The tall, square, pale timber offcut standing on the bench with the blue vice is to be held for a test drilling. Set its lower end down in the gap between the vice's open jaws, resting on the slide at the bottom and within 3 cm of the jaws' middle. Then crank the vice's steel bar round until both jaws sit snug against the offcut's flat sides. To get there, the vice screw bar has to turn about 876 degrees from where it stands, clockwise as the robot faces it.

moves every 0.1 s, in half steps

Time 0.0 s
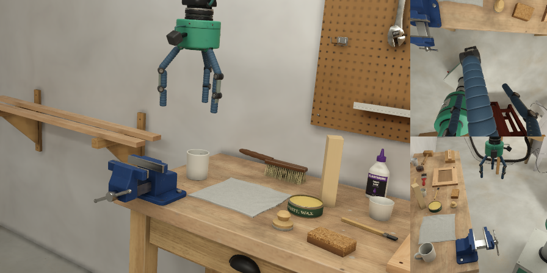C514 R497552526500600500599500516128e401434455

hold
R503502503501502499500
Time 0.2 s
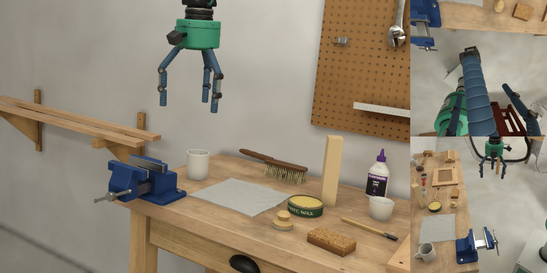C514 R497552526500600500599500515128e401434455

R510504510504502496500
R520508522508506489500
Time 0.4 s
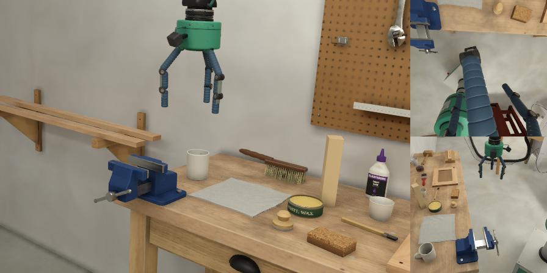C514 R499552527502600502599497514128e401434455

R533512535515510481500
R541514543520512477500
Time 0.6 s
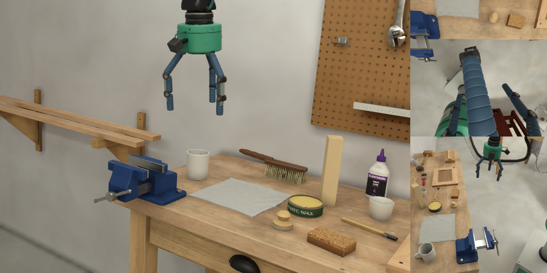C514 R503554531510599507599490510128e401434455

R547514549522514474500
R550516555527514473500
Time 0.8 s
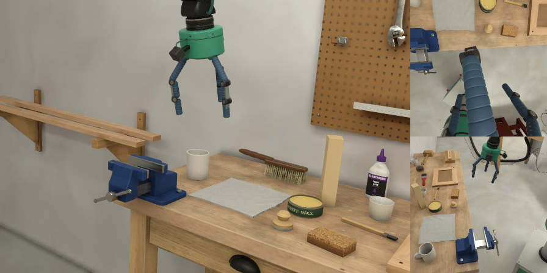C514 R508556537519597514598481503128e400434455

R550516555528514471500
R551516553529514473500
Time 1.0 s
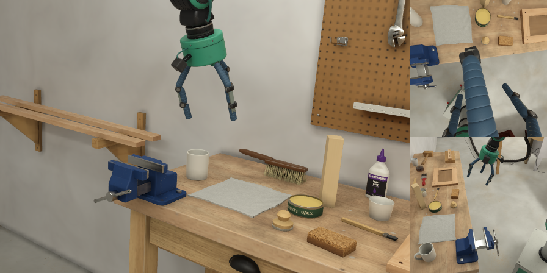C514 R513557542529593522596471496128e400435455

R549516553529514476500
R550514555531514474500
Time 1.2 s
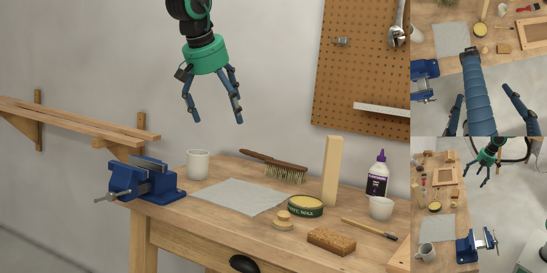C514 R518559548537588530593465488128e401436456

R551514553531514474500
R549514553532512476500
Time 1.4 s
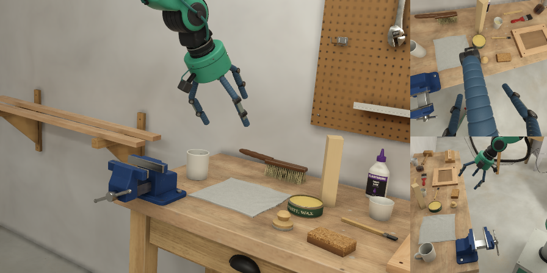C514 R524561554546581536589459479128e402437457

R550516552534512477500
R550516552534512477500
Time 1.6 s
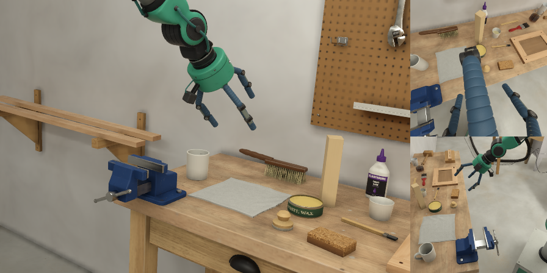C514 R529563559554572543584455470128e405440459

R549516553534510477500
R549514553535508478500
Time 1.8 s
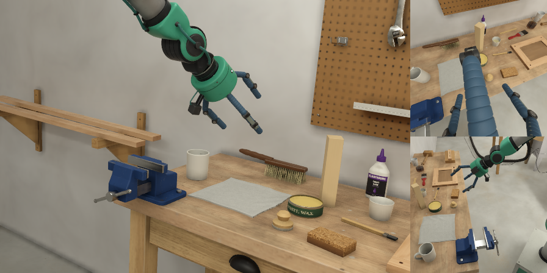C514 R535565564560563549580453462128e408443462

R547512552535508478500
R546514553535508478500
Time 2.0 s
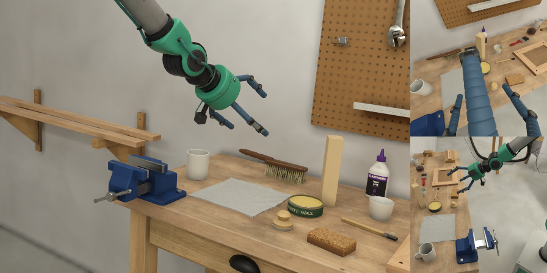C514 R540566570566552554575453454128e412446466

R547514552535508481500
R546514550535506481500
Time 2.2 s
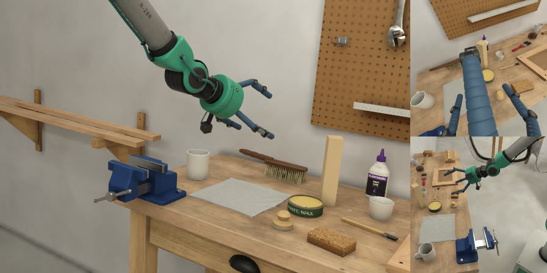C514 R545567575570542558571454446128e417451471

R544514549535508481500
R542514546534512480500
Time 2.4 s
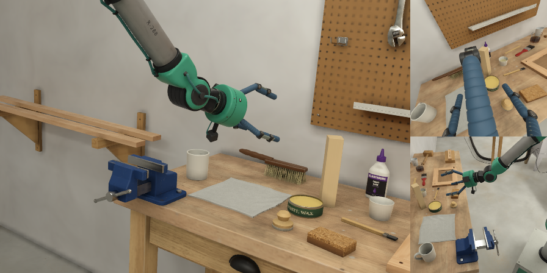C514 R549569580575530559566457439128e422457476

R541510541532518481500
R540512536528524483500
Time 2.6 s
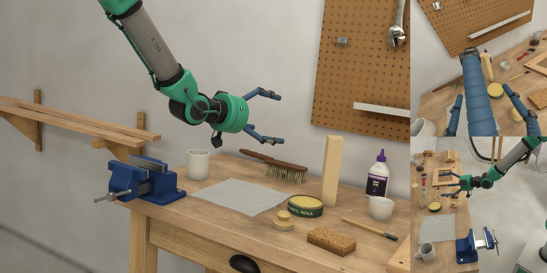C514 R554570584580519557559461430128e427463482

R539512538527526481500
R539516538525526483500
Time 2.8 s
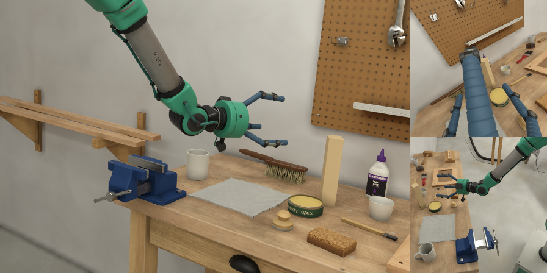C514 R558572589586510550550464421128e430470489

R543518539525526486500
R549518542523530491500
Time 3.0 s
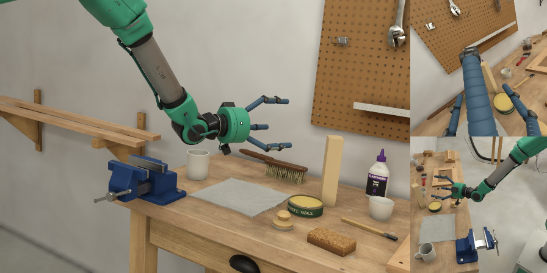C514 R563574593591502542541470414128e434477496

R553526546520532500500
R554530548520534503500
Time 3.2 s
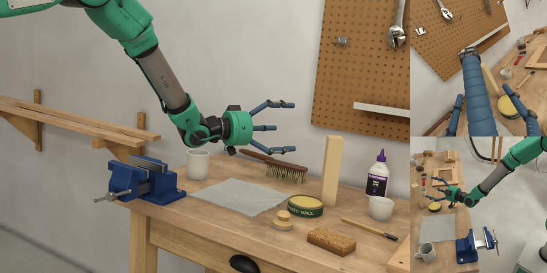C514 R569577597595500532531476408128e437485504

R556532546521534504500
R556540546518534504500
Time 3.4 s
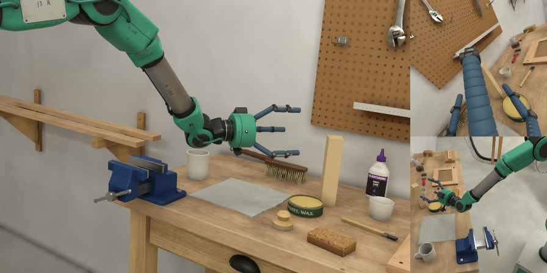C514 R575580602598500520519484403128e439494513

R556538540520534503500
R550544535520532503500
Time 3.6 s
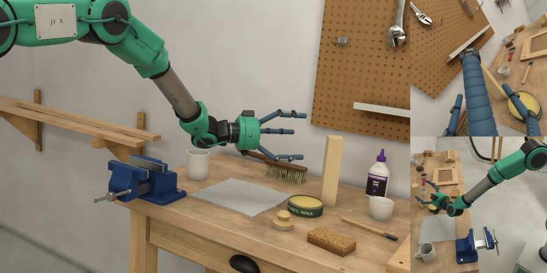C514 R581585606600500507507491401128e442504520

R546546525518530501500
R535538512514524500500
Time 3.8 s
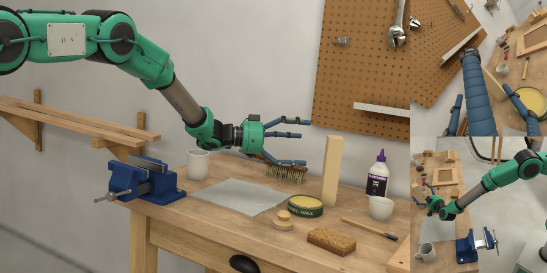C514 R585589608600500497497497400128e445515527

R521530507508516500500
R509514503504508499500
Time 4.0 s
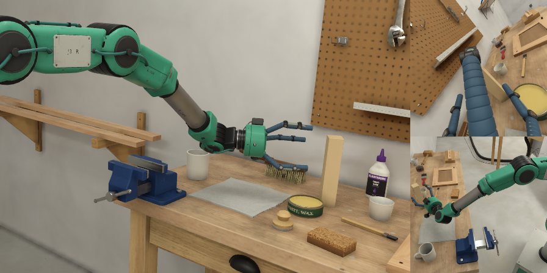C514 R587592609600500491491499400128e447522530

R503504500
hold
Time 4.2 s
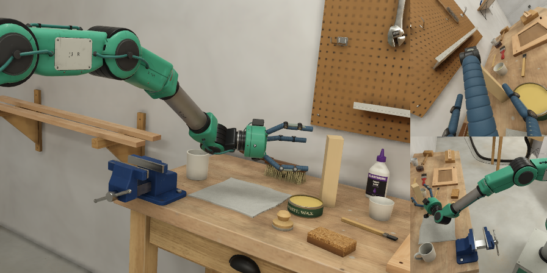C514 R587592609600500491491500400128e447524531

hold
R501500501500500500483
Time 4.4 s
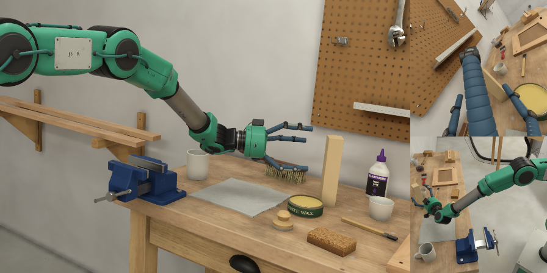C514 R587593609600500491491500400128e447523531

R511502500
R525504497
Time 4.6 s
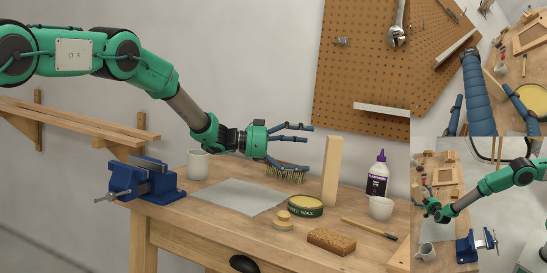C514 R589593609600500491491500400124e448524531

R545510494500498500500
R559512494
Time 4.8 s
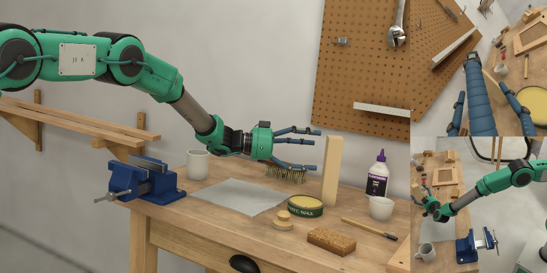C514 R594594608600500491491500400111e450527530

R569514492
R568514494500498500500
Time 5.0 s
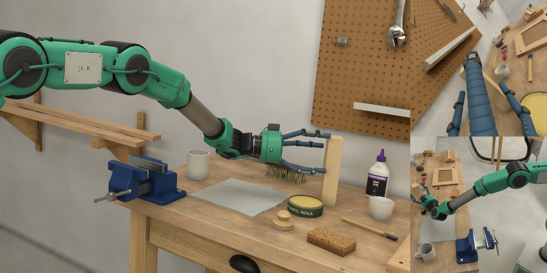C514 R602596607600500491491500400111e454532530

R552508495
R535504495500498500460
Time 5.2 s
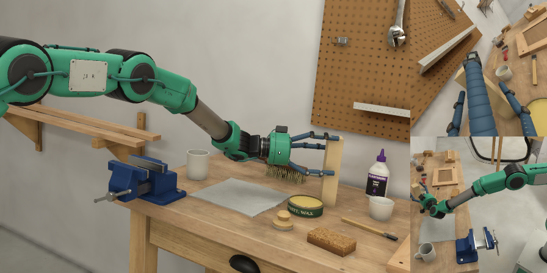C514 R607597607600500491491500400111e457536529

R517502500500498500460
R507500499500498500460
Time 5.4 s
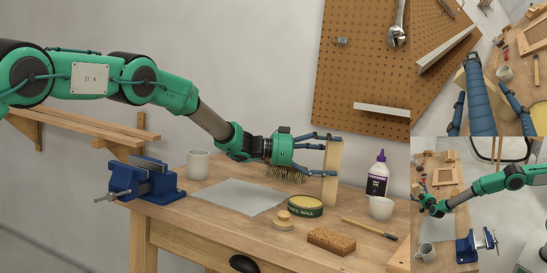C514 R608597607600500492492500400105e458538529

hold
R500498500500500500460
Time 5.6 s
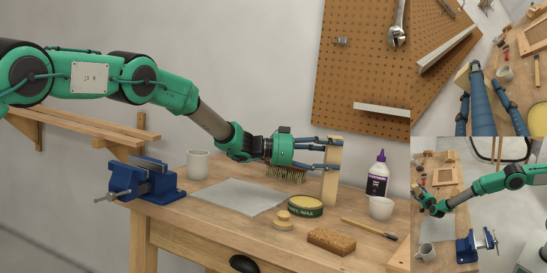C514 R608597607600500492492500400071e458537529

R500500500500500500460
R500500500500500500460
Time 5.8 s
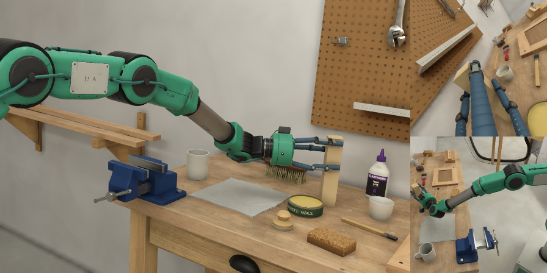C514 R608597607600500492492500400071e458537529

R499498499500500500460
R500500500
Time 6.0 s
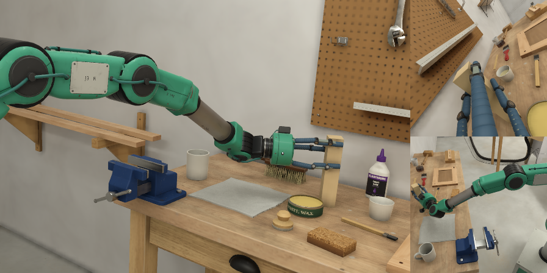C514 R608597607600500492492500400063e458537529

R500500500500500500460
R500500500500500500490
R500500500500500500490
R500500500500500500490
hold
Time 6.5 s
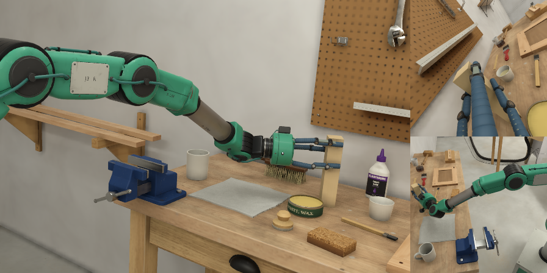C514 R608597607600500492492500400062e458538529

R500498500
R500486500
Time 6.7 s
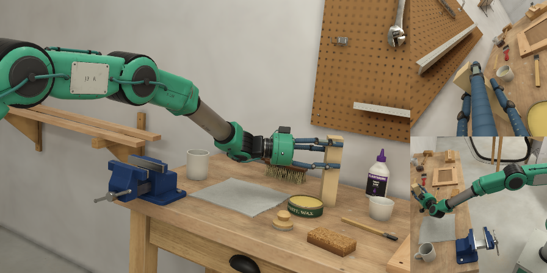C514 R608597607600500492492500400062e458538529

R500470500
R500438500
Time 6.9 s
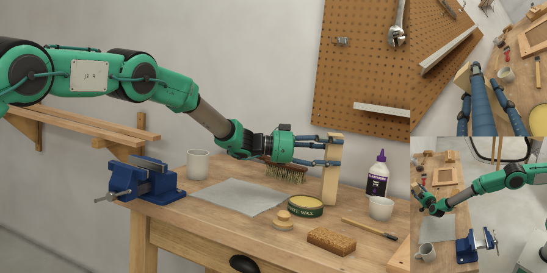C514 R608593607600500492492500400062e458536529

R499414499
R493396499500494500500
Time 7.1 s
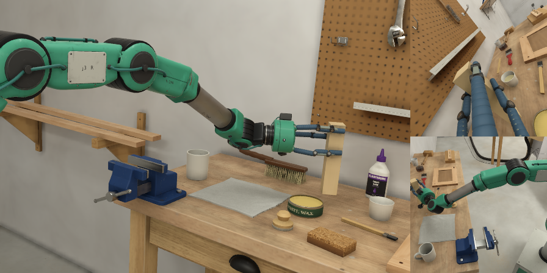C514 R608584607600500493493500400062e457530528

R484392499500488500500
R466394498500484500500
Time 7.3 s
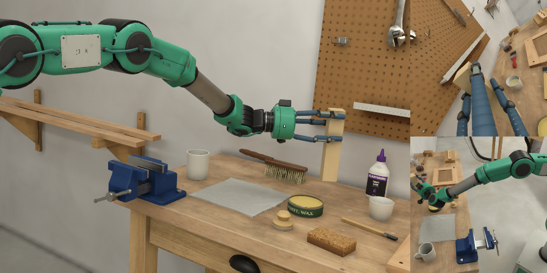C514 R606572607600500498498500400062e455519525

R448404496501482501500
R424424492501480501500
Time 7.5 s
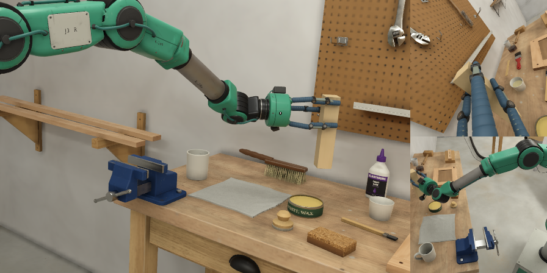C514 R599563606600500506506500400062e451506520

R408444491500480500500
R397468491500480500500
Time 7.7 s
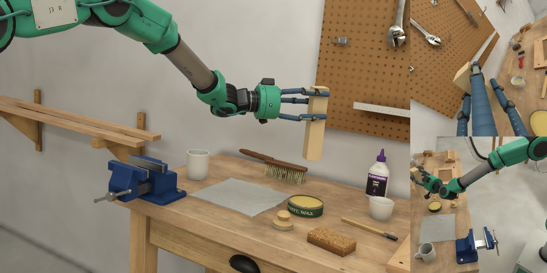C514 R589558605599500514514500401062e444494515

R391484491500480500500
R390496490500480500500
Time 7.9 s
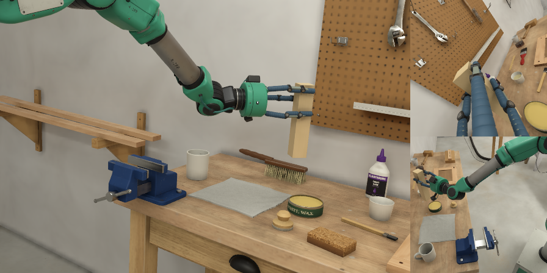C514 R577557604598500521521500402062e438486510

R390498490500480500500
R391500491500480500500
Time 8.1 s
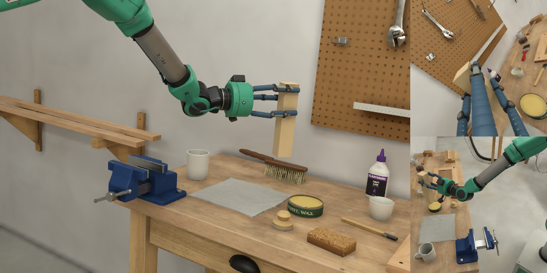C514 R566557603596500529529500404062e432479505

R388498491500478500500
R388500491500478500500
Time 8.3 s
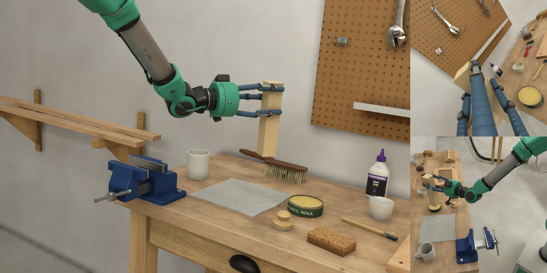C514 R554557602593500536536500407062e426474501

R390500490500480500500
R390500490500480500500
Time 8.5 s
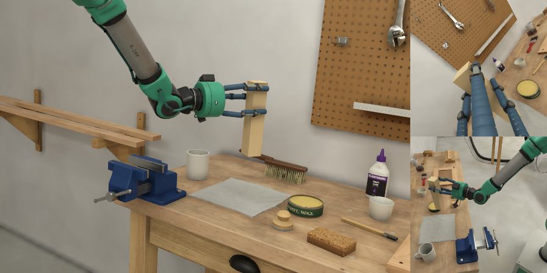C514 R542557601590501543543500410062e420469497

R388500491501478499500
R390498490501478499500
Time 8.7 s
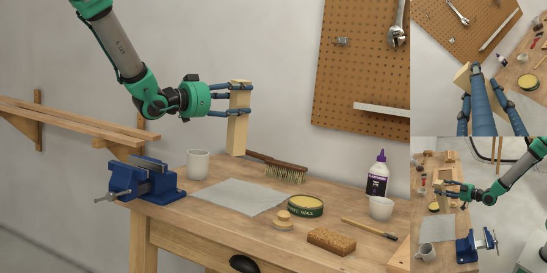C514 R530557599586500550550501414062e415465492

R390500493500478500500
R388498491499478499500
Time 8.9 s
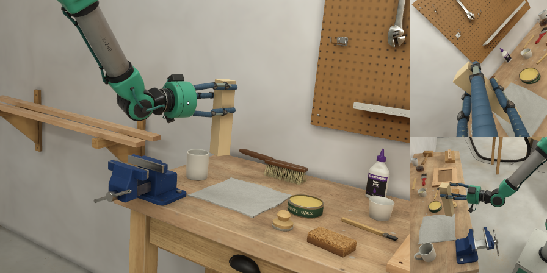C514 R518557599582501557557500418062e410462488

R388498491500478497500
R388500491501478499500
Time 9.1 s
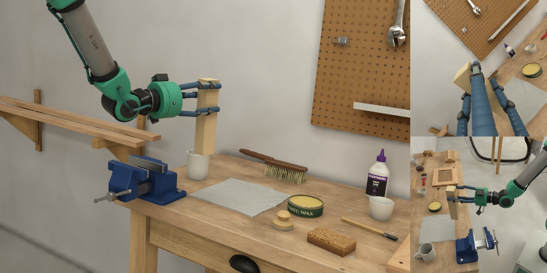C514 R506557597578500563563500422062e405459484

R387500493500478500500
R388500491500478500500
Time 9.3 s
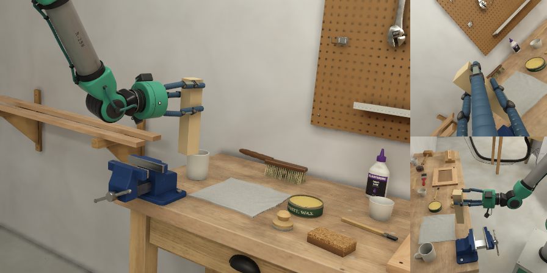C514 R494557596573500569569500427062e400456480

R388498491500478500500
R388498491501478499500
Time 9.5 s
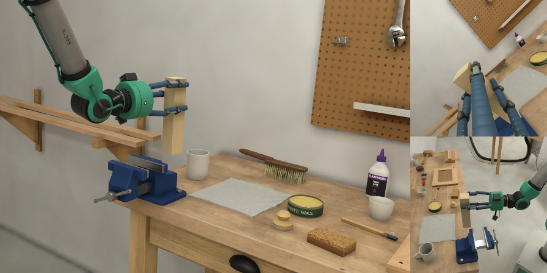C514 R482557595567501574574500433062e396454475

R388500491501478499500
R397508491500482500500
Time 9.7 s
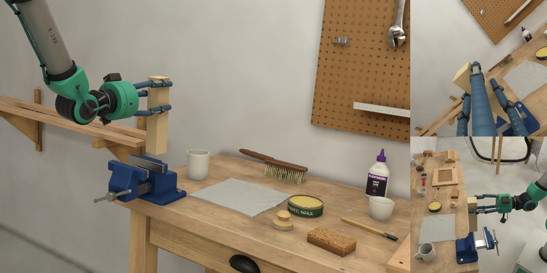C514 R471557594562500579579500438062e392453472

R412514492500488500500
R442522496
